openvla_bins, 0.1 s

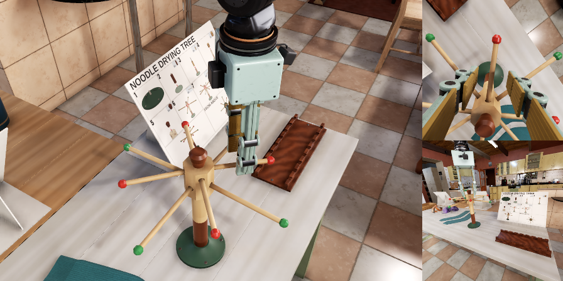R 57 23 797, 0 74 67, 22 66 -72, 54. Camera 856, 0 -74 -67

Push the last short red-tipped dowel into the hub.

132 118 115 128 128 128 116
